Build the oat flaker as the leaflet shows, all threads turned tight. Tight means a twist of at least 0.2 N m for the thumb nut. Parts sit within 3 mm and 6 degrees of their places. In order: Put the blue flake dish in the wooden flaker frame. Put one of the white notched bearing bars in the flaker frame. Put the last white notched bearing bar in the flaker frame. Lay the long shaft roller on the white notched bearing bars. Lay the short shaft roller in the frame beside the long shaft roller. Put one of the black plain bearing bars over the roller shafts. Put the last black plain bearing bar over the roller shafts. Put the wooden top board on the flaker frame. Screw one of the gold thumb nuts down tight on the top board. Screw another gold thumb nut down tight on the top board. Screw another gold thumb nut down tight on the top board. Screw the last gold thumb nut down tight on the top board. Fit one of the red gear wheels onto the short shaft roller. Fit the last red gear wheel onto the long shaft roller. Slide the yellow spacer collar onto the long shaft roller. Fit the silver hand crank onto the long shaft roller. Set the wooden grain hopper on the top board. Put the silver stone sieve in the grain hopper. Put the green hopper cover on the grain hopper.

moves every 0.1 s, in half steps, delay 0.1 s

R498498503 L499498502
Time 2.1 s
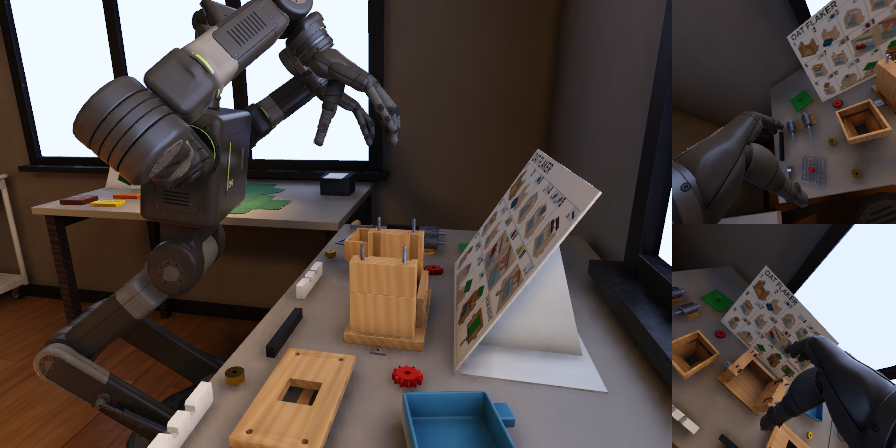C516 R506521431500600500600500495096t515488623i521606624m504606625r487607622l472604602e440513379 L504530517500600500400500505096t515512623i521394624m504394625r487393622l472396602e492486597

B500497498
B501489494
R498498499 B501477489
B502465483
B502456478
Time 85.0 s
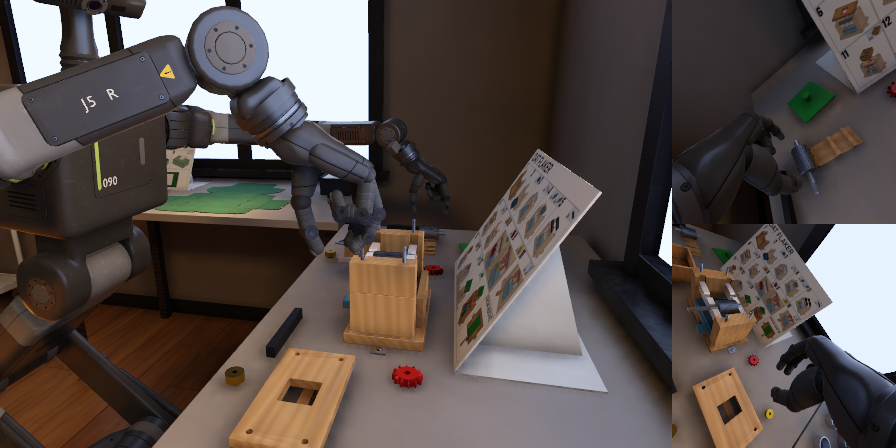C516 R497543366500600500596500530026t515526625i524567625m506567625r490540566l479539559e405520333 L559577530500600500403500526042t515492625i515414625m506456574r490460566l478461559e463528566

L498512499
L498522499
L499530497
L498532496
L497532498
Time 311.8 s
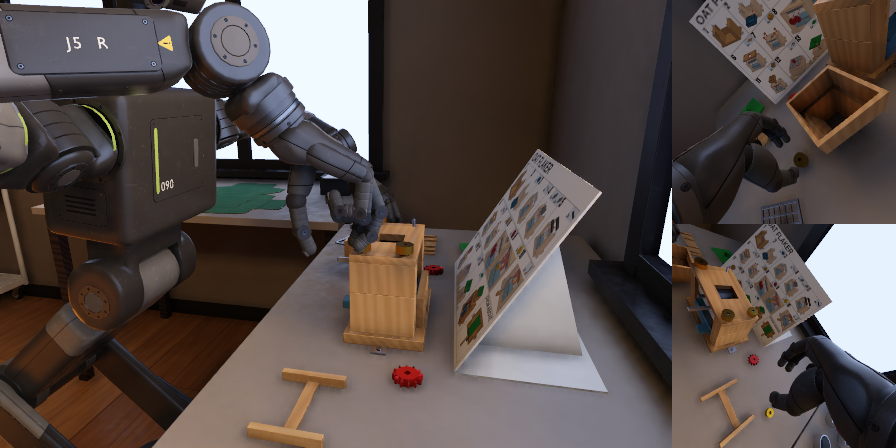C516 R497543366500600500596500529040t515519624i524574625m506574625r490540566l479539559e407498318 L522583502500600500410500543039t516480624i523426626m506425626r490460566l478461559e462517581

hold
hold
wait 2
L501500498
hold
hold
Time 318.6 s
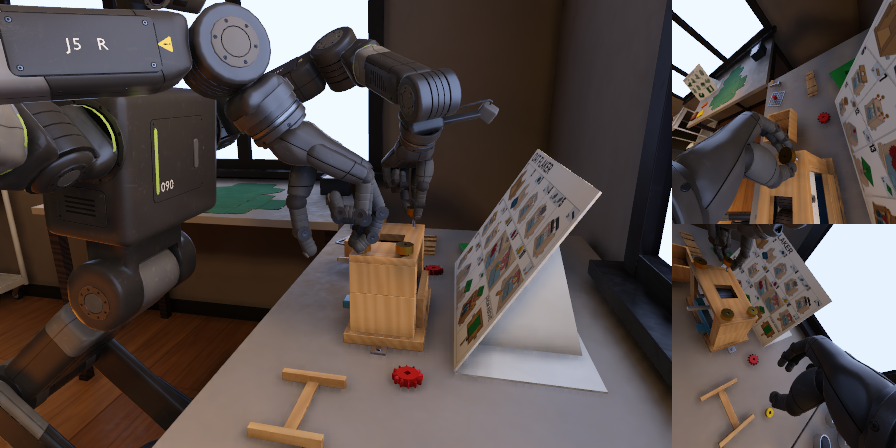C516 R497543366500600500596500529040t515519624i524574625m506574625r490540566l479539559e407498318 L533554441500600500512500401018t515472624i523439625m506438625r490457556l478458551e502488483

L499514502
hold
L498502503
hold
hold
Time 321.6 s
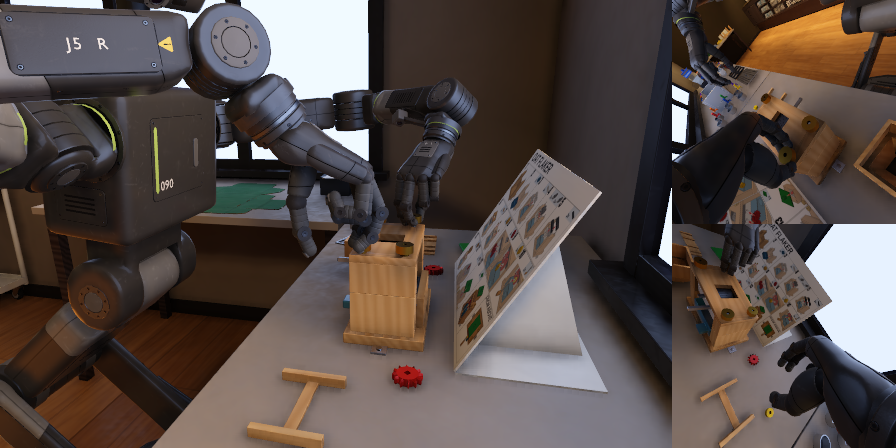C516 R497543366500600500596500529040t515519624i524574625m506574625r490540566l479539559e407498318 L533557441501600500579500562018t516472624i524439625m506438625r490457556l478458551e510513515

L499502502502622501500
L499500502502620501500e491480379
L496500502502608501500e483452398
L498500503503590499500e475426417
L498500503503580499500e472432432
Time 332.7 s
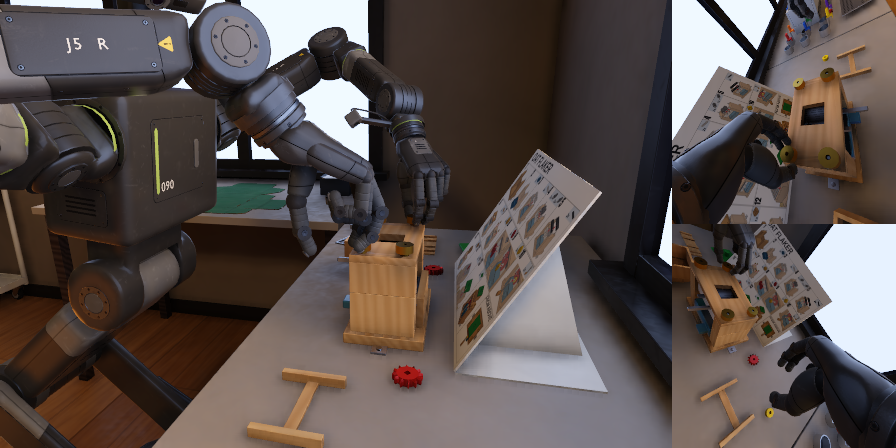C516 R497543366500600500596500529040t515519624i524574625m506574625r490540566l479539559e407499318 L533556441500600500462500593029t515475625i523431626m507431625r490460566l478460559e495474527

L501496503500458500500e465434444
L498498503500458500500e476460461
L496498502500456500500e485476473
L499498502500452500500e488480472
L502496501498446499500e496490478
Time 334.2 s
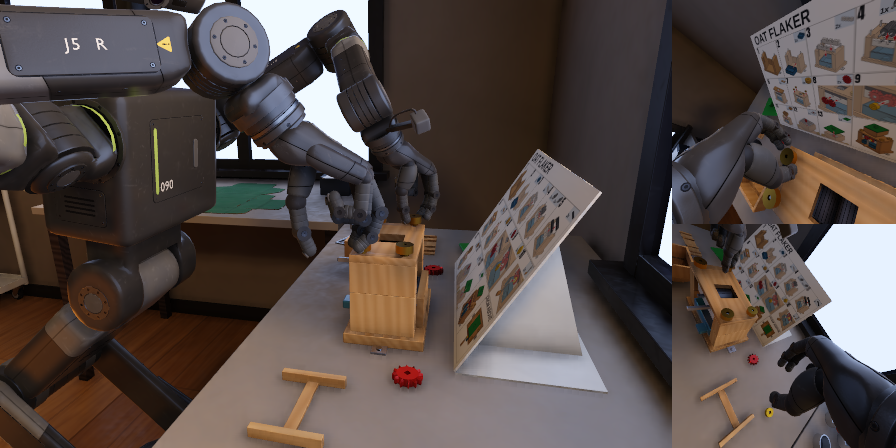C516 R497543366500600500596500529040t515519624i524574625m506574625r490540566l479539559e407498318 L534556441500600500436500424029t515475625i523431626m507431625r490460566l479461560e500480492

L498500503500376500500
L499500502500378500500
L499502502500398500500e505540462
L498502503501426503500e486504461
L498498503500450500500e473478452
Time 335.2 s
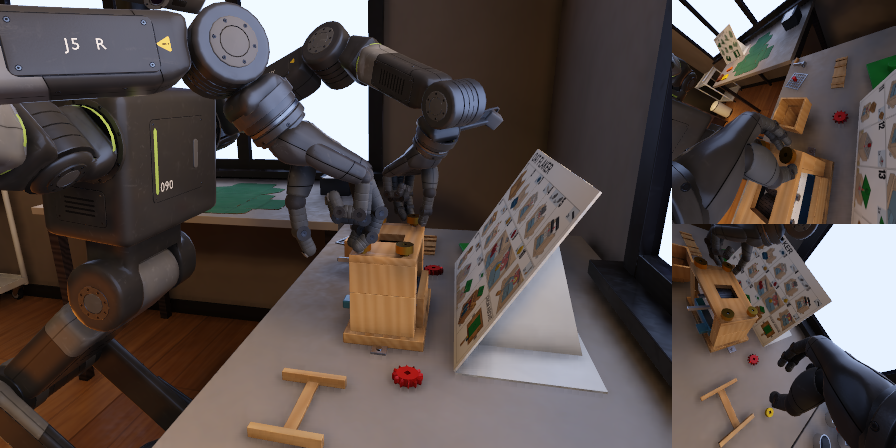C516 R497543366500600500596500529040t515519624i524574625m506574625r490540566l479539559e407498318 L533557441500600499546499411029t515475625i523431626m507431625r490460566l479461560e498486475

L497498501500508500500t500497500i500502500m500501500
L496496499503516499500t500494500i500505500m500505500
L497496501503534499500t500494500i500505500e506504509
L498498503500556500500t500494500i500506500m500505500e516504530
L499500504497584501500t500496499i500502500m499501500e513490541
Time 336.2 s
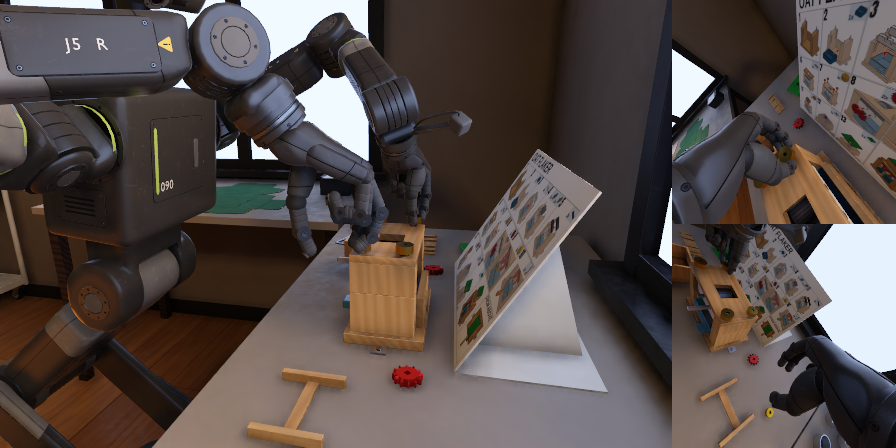C516 R497543366500600500596500529040t515519624i524574625m506574625r490540566l479539559e407499318 L533557441500600500439500420017t517469624i524436625m506435625r490460563l479461557e501480495

L498498506498616499500l501499498
L499498504500618500500m500508497r500500497l500500498
L499498504500618500500e497512610
L499498504500616500500t498482494i498507498r500500497l500500498
L499498504499608502500
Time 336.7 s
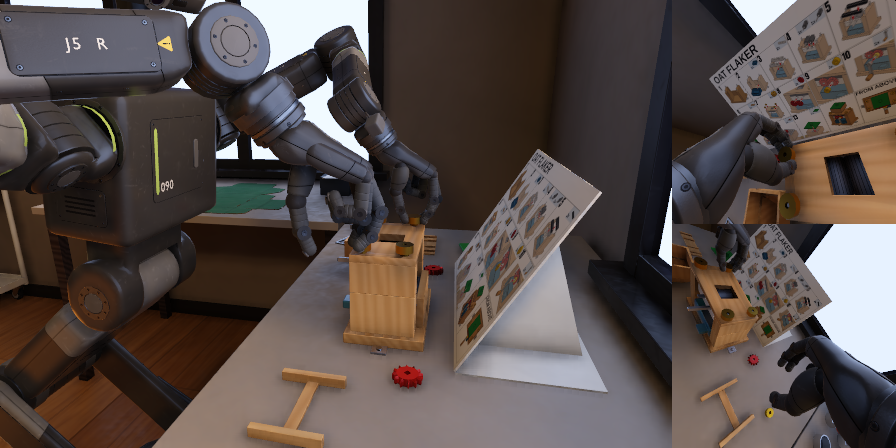C516 R497543366500600500596500529040t515519624i524574625m506574625r490540566l479539559e407498318 L533557441500600501401500513017t516469625i524438625m506436625r491460559l479461554e501483522

L501498506499600502500e492534582
L501498506497590501500r499499499l500499499
L502498504497580501500
L502498504499574502500
L503498502499574502500r500499499l500499499
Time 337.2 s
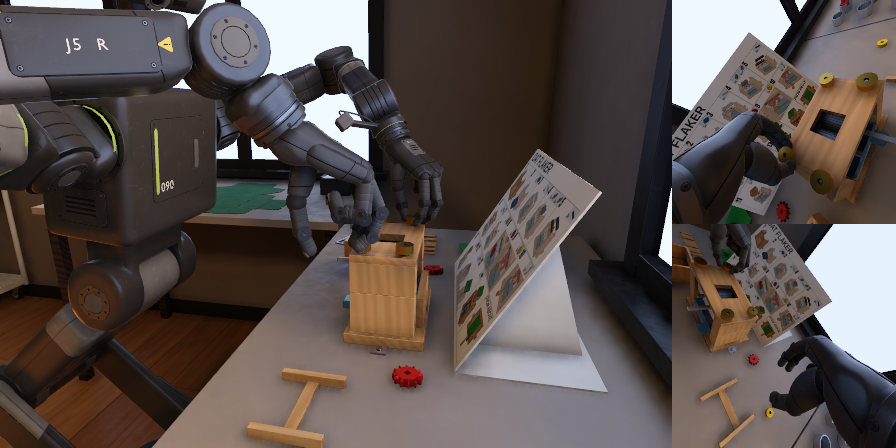C516 R497543366500600500596500529040t515519624i524574625m506574625r490540566l479539559e407499318 L533557441500600501442500582017t515469624i523437625m506435625r490459557l479460552e501492536

L503498502499576502500
L503498502499578502500
L503498502499582502500r500498499
L503498502499592502500
L503498499499602502500e528544434
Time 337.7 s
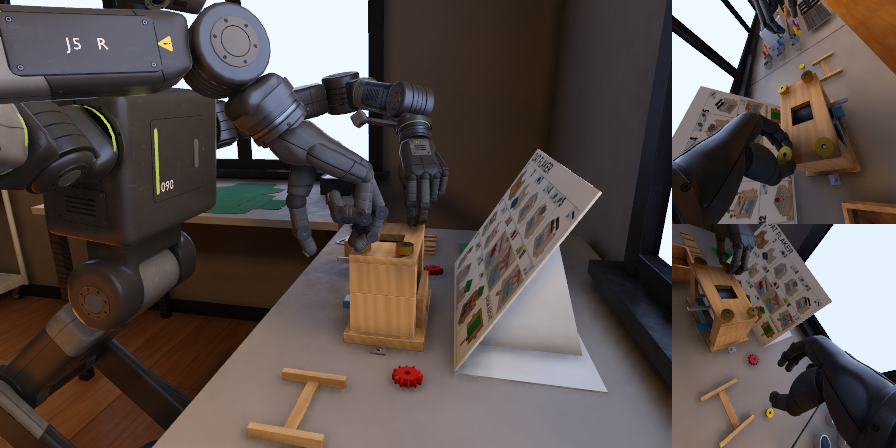C516 R497543366500600500596500529040t515519624i524574625m506574625r490540566l479539559e407499318 L533557442501600501510499600017t515469624i523437625m506436625r490458556l478459551e505507533

L503498499501610503500
L503498499501616503500e525520391
L501498498501618503500
L501498498501618503500e508500369
L499498497501616503500
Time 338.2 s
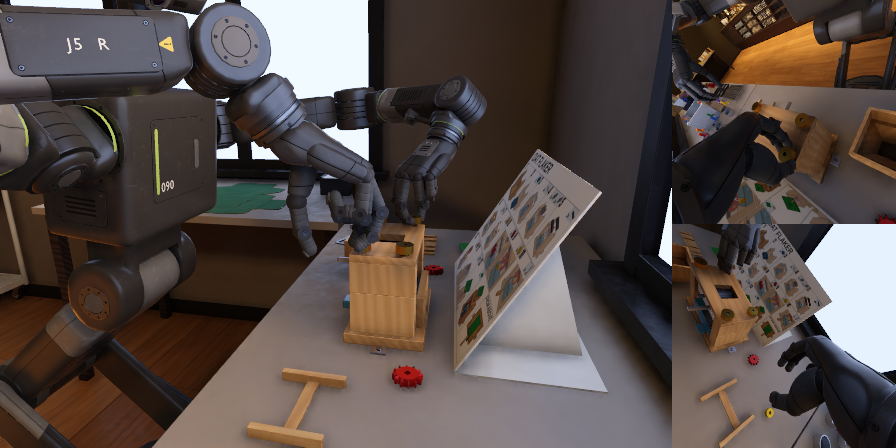C516 R497543366500600500596500529040t515519624i524574625m506574625r490540566l479539559e407499318 L533557442501600500589499545017t516469624i523437626m506435625r490457556l478459551e511512507

L497498498502614501500t498484495i499509497e489476383
L497498498502600501500e481448401
L497498498502586501500e472430417
L496496499502578501500e473440430
L496496499500572500500e478456448
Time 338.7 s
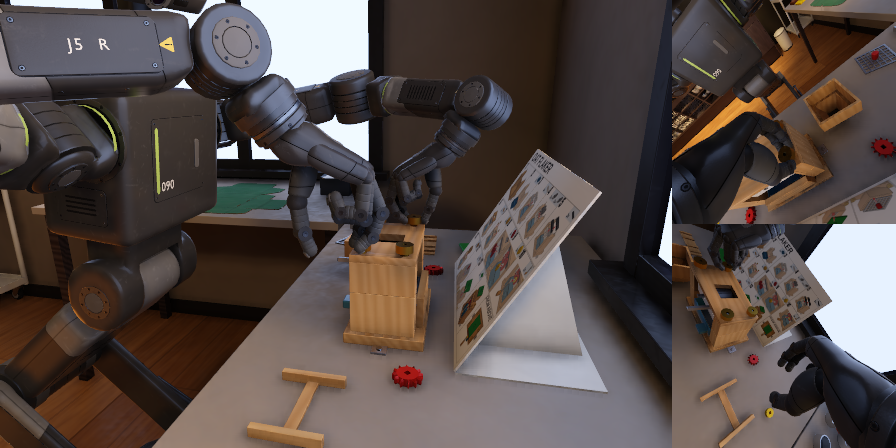C516 R497543366500600500596500529040t515519624i524574625m506574625r490540566l479539559e407498318 L534557441500600500591500458017t515469624i524437625m506435625r490457556l478459551e506500484

L496498499500562500500
L497496501500536500500
hold
L496498499502502501500
hold
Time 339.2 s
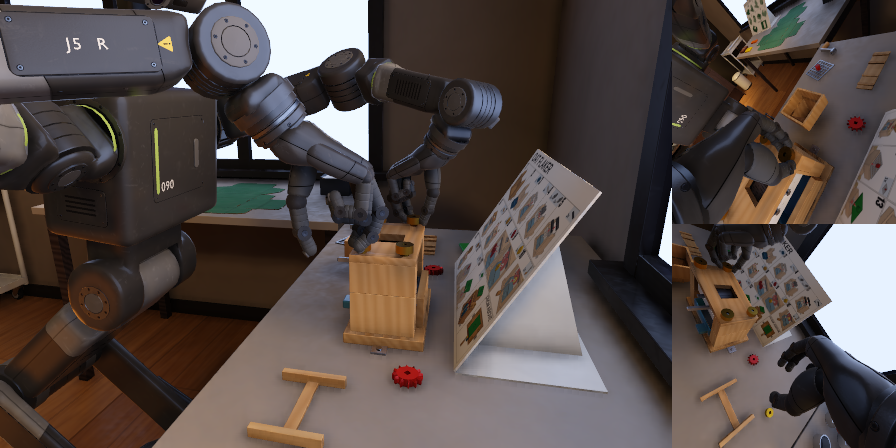C516 R497543366500600500596500529040t515519624i524574625m506574625r490540566l479539559e407498318 L534557441501600500570500429017t515469624i524437625m506435625r490457556l478459551e504497481

Li499507498
L496496502500494500500t499492498i499503499m500504499
L496494502500486500500t500501500i500499500m500500501e497496498
L497494501499466502500m500499500
L496494499498442499500t500501500i500498500m500498500
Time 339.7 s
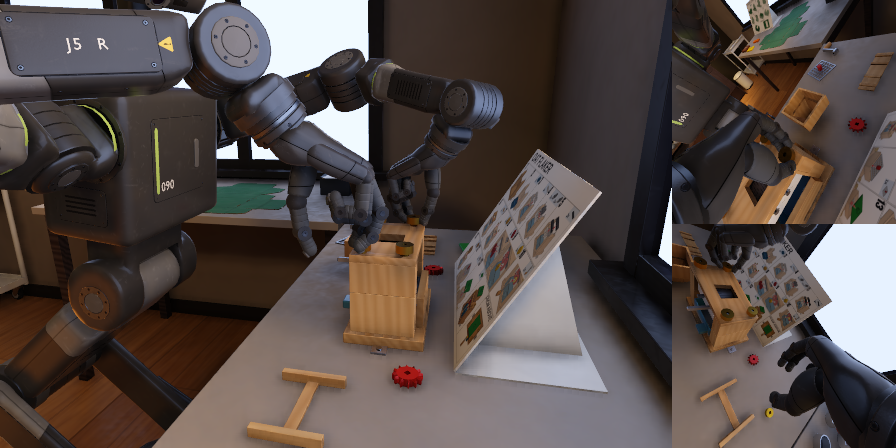C516 R497543366500600500596500529040t515519624i524574625m506574625r490540566l479539559e407498318 L534557441500600501575500433020t515471625i524436625m506434626r490457556l478459551e504496481

L498498503498416499500t500502500i500498500m500498499e520524541
L499498504498394499500t500503500i500497500m500497500
L499500504499382502500t500504500i500497500m500498500e523522596
L498496503500378500500i500498500r500501501l500500501e519520617
L498498503500376500500r500502504l500500503e510526633
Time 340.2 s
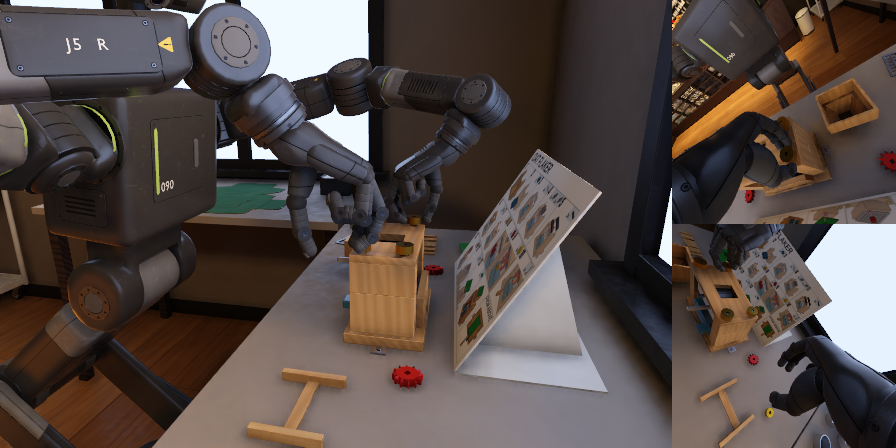C516 R497543366500600500596500529040t515519624i524574625m506574625r490540566l479539559e407499318 L533557441500600501599499512028t515475625i524432626m506431625r490457556l478459551e509501500

L498496503498374499500r500501503l500501503
L498496503498376499500r500501506l501502505
L498496503498376499500r500501505l500501503e471468612
L498498503497382498500r500500504l500500503
L496498502497394498500r500500502l500500502e462434559
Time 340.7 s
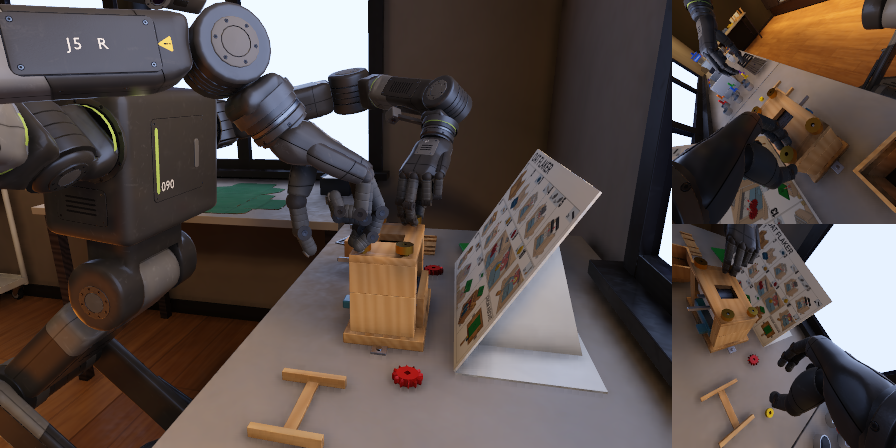C516 R497543366500600500596500529040t515519624i524574625m506574625r490540566l479539559e407499318 L534556441500600502533498594029t515476625i524432626m506431625r490459563l478460556e505497530

L497498501498404499500r500500502
L497498501498416499500e460402494
L497498501498426499500l501500501
L497498501500432500500r500500501e450382431
L497498501500436500500e447390415
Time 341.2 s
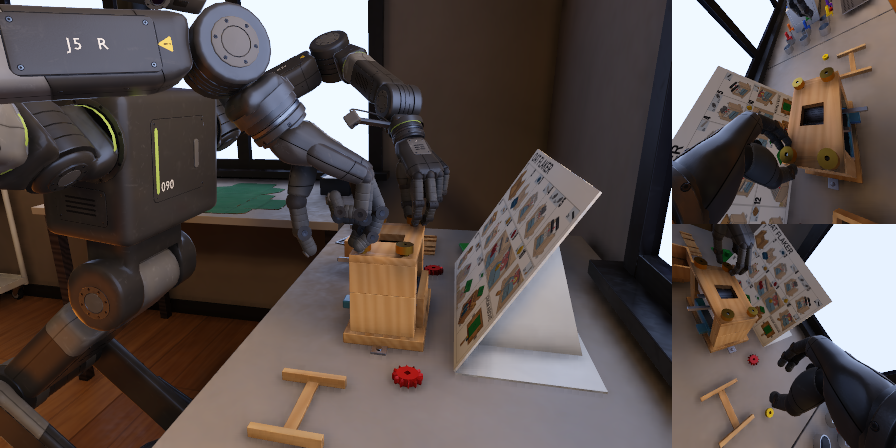C516 R497543366500600500596500529040t515519624i524574625m506574625r490540566l479539559e407498318 L533556441500600500458500591029t515476625i524432626m506431625r490459565l479460559e494472526

L499496502500444500500l500501501e461430434
L499498502499450502500e476464457
L501498503498452499500e488482472
L501496503498454499500e498494482
L499496502498450499500e510508490
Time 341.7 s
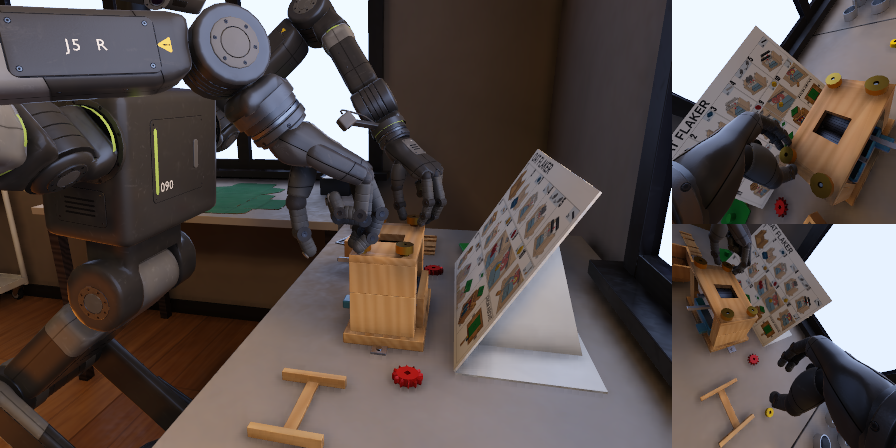C516 R497543366500600500596500529040t515519624i524574625m506574625r490540566l479539559e407498318 L533556441500600500422500562029t515476625i524432626m506431625r490459566l479461560e488462515

L499500502500428500500e527528489
L499500502500400500500e544550475
L500498500500384500500e547556453
L499496502500378500500e535544425
L497498501500378500500e530548414
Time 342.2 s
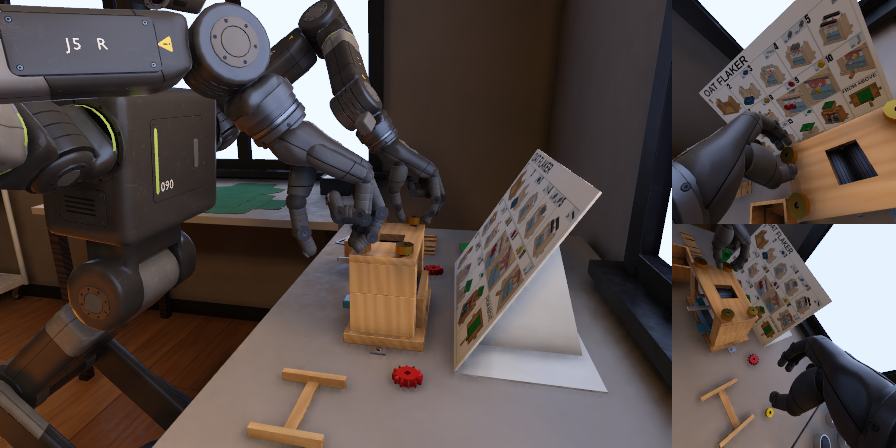C516 R497543366500600500596500529040t515519624i524574625m506574625r490540566l479539559e407499318 L533556441500600500401500489029t515476625i524432626m506431625r490459566l479461560e497472506

L497498501500374500500
L496502502500376500500
L498498503500376500500
L498500503500378500500e504542427
L499502502500378500500
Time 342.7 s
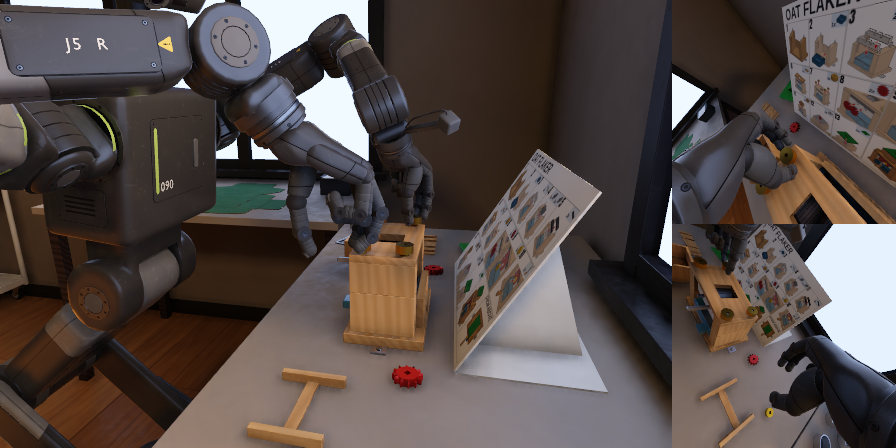C516 R497543366500600500596500529040t515519624i524574625m506574625r490540566l479539559e407498318 L533556441501600500466500406029t515476625i524432626m506431625r490459566l479461560e501483486

L499502502500398500500
L498500503500424500500e503528475
L498498503500448500500e491502472
hold
L499496502498494499500
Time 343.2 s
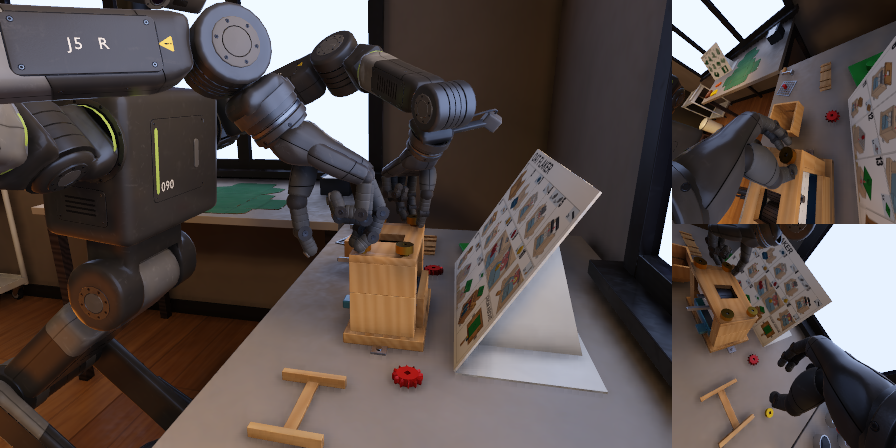C516 R497543366500600500596500529040t515519624i524574625m506574625r490540566l479539559e407498318 L533557441500600501537501407029t515476625i524432626m506431625r490459566l479461560e500488478

L501498503
hold
L501498503500502500500t500496500i500503500m500503500
L501498503500506500500t500493500i500506500m500505500
L501498503499514502500m500505500e505506503
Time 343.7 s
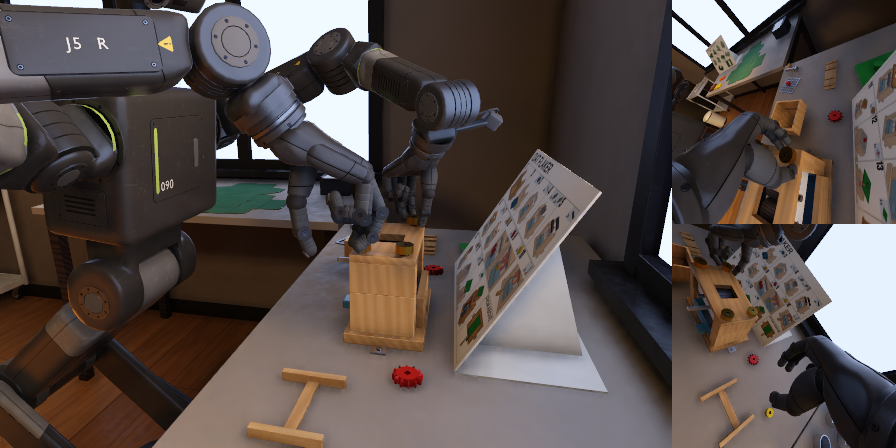C516 R497543366500600500596500529040t515519624i524574625m506574625r490540566l479539559e407498318 L533557441500600500537500407026t515474625i524433626m506432625r490459566l479461560e500488478

L499498504499536502500t500494500i500506500m500503500
L499498504500560500500t500496499i499502499m500503499
L498498503498586499500t501489496i499504498m500505497r500500498l500499498
L496498502500608500500t501482494i499505498m500508497r500500497l501500497
L498498503500622500500t500482494i499506498m500508497l501499497
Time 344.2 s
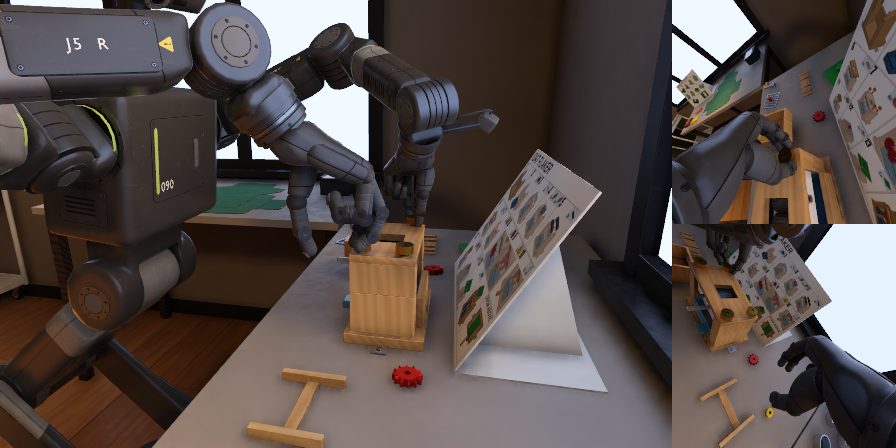C516 R497543366500600500596500529040t515519624i524574625m506574625r490540566l479539559e407498318 L534557441500600499488499401018t517470625i524438625m506436625r490459565l478461559e500482485

L497498505500624500500t498482494r500500497l501499497e510482584
L498498506500624500500i499506498r500500497e521508607
L498498506500622500500l500500498
L498498506498622499500t497483494r500500497l500500498
L500498507497624501500e496510614
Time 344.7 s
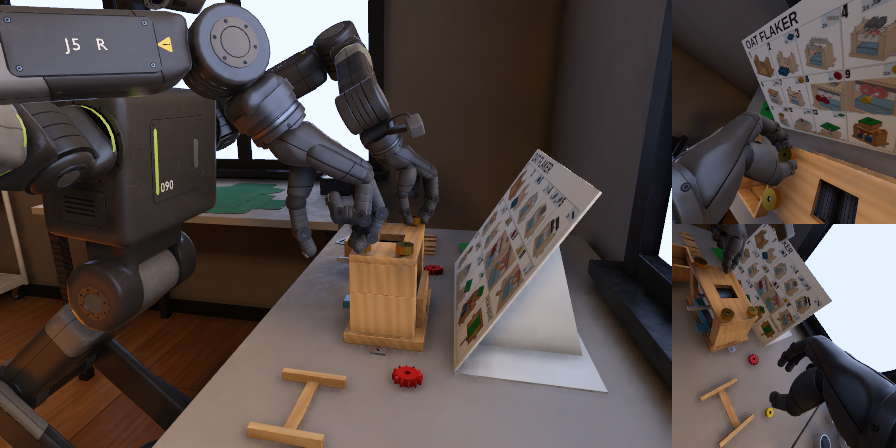C516 R497543366500600500596500529040t515519624i524574625m506574625r490540566l479539559e407498318 L533557441500600500406500466017t517469624i524439625m507436625r490459561l479460555e503482510

L500498507499622502500r500500497l500499498
L500498507500616500500
L503498507498602499500e491532584
L503498507498588499500t496483495r499499498l500499498
L503498507497578501500
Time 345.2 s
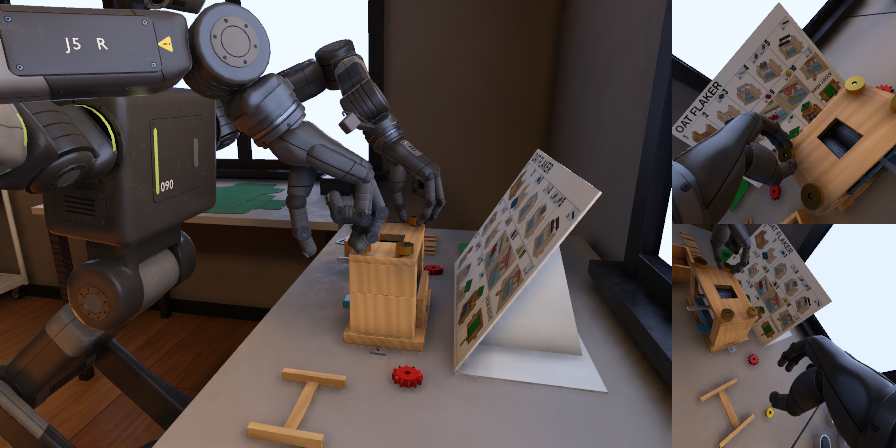C516 R497543366500600500596500529040t515519624i524574625m506574625r490540566l479539559e407498318 L533557441500600501421499561017t517469624i524438625m507436625r491459558l479459552e500488533

L504498505497576501500
L504498505497574501500r500498499e511562522
L505498503497572501500e517588517
L507498505499576502500e522592500
L507498505499584502500
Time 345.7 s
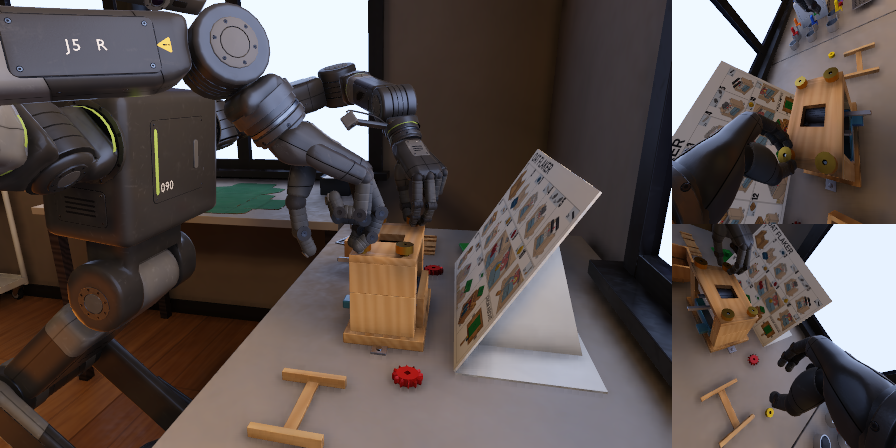C516 R497543366500600500596500529040t515519624i524574625m506574625r490540566l479539559e407498318 L533557441500600500476500597017t516469624i524438625m507436625r490457556l478458551e503505538

L505498503499590502500t496484495
L506498502500600500500
L506498502500612500500e528526407
L504498501499622502500
L504498501499622502500e519504374
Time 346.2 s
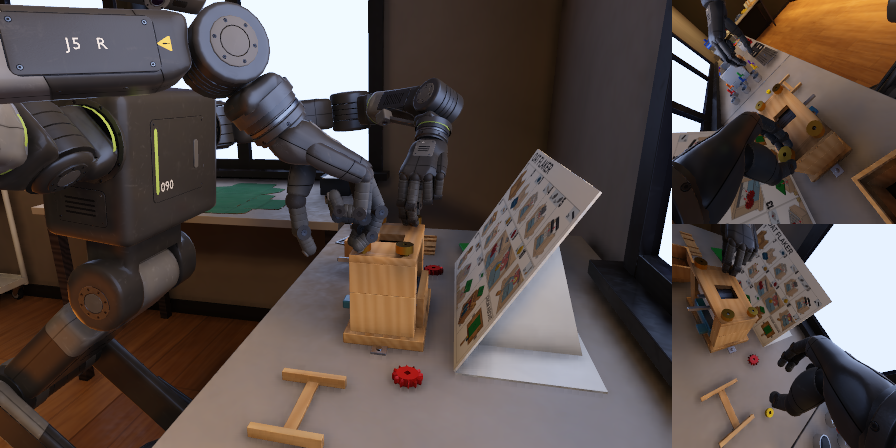C516 R497543366500600500596500529040t515519624i524574625m506574625r490540566l479539559e407498318 L533557442501600501560499580017t516468624i524437625m507435625r490457556l478458551e510514520

L504498498499622502500t495485494m499510496
L501498498500622500500e499486371
L499498497500612500500e489462386
L498498496502594501500e479438408
L498496499502582501500e474426419
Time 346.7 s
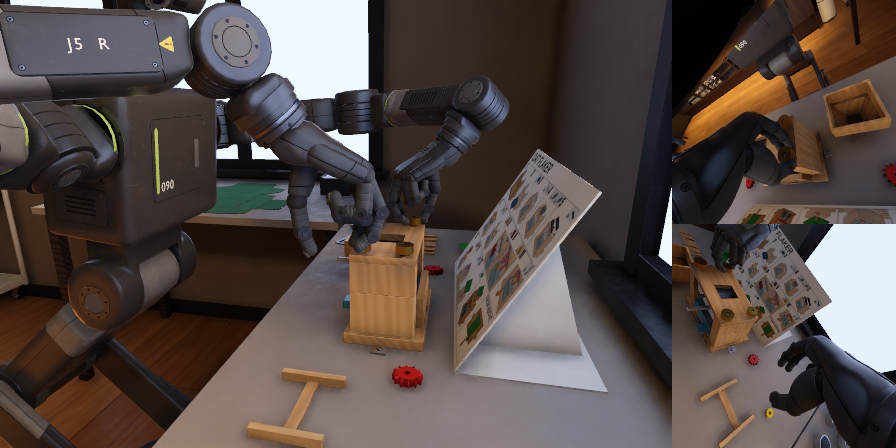C516 R497543366500600500596500529040t515519624i524574625m506574625r490540566l479539559e407498318 L534557442500600499599500489017t515468624i524438625m506435625r490457556l478458551e509508492

L498496499500576500500e472434432
L498496499500570500500i499505499e475454449
L497496498500554500500
L496496499500528500500
hold
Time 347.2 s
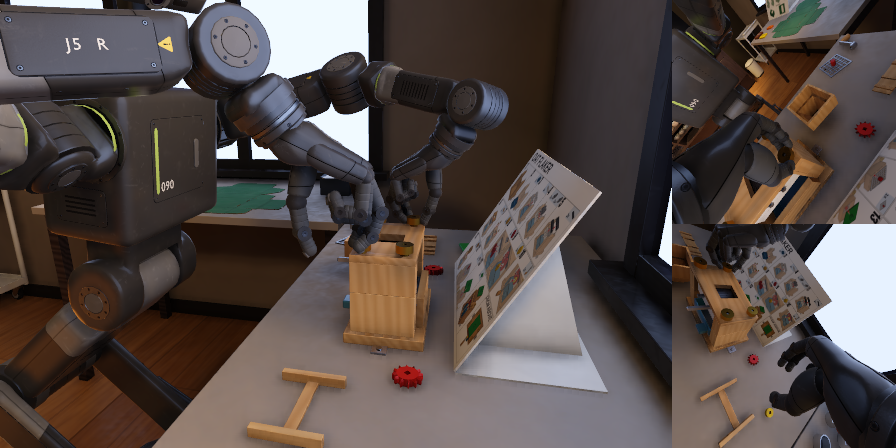C516 R497543366500600500596500529040t515519624i524574625m506574625r490540566l479539559e407499318 L534557441500600500577500437017t514469624i524438625m506435625r490457556l478458551e505498481

hold
hold
L496494499500492500500t498488497i500504499m500507498e498498492
L496494499500482500500t499496499i500501500m500503499e498498496
L496494499498460499500t500501500i500499500m500499500
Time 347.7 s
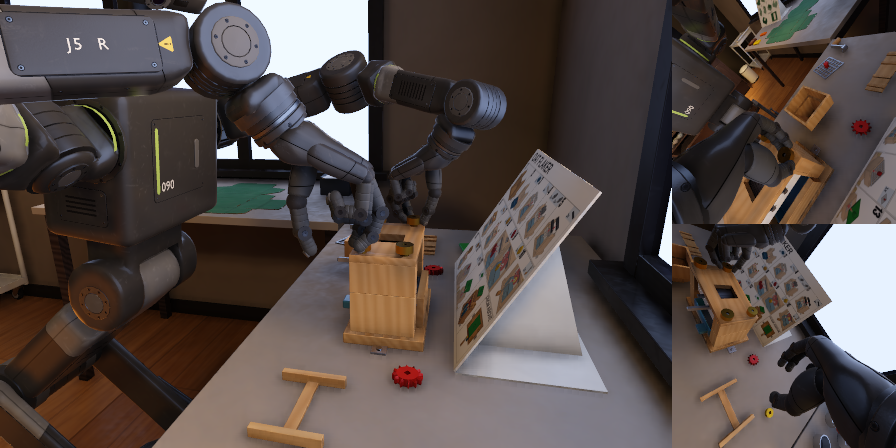C516 R497543366500600500596500529040t515519624i524574625m506574625r490540566l479539559e407499318 L534557442500600501578500438017t514469624i524439625m507434625r490457556l478458551e505497481

L497494501497436501500i499498500e515518527
L497496501499410502500t500502500i499498500m500499500
L499498502500392500500t500502500i500498500m500498500e525526580
L499498502500382500500t500503500i500498500m500497500
L499498504500380500500i500499499e513518626
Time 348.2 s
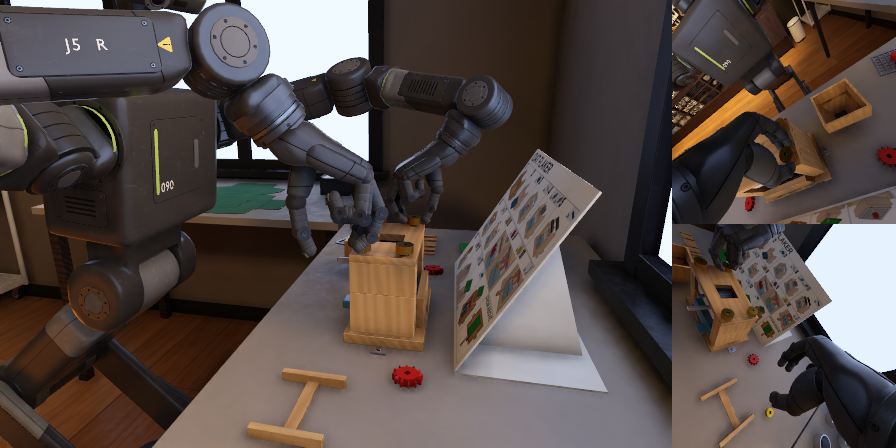C516 R497543366500600500596500529040t515519624i524574625m506574625r490540566l479539559e407498318 L534557441500600500600500504024t514472624i524434626m507432626r490457556l478458551e509501498

L498498503500382500500m500500499e503524633
L498498503498382499500
L498498503498382499500m500501500e479486619
L498496503498382499500
L498498503498390499500e465448575
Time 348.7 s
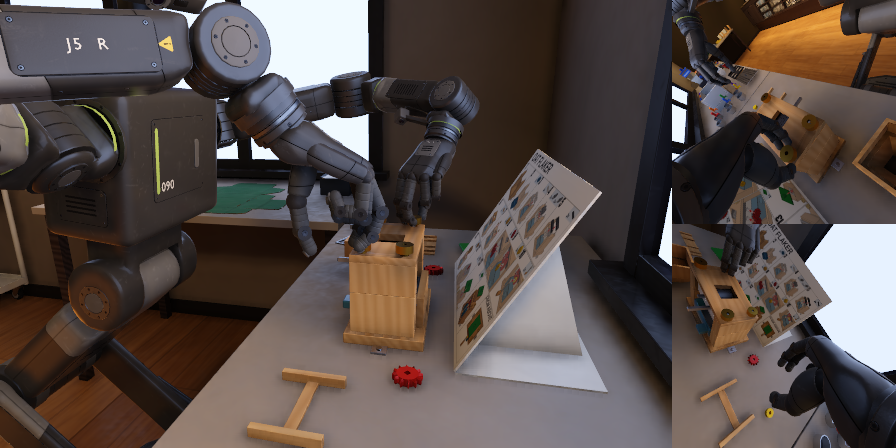C516 R497543366500600500596500529040t515519624i524574625m506574625r490540566l479539559e407499318 L534557441500600501546499589027t514474624i524433625m507431625r490457556l478458551e506500528

L499498502498398499500i500499501r500501501l500501501
L499498502497408501500e463412515
L497500501499418502500r500501502
L497498501500426500500t501501500r500500504l500501503
L497496498500432500500r500501503
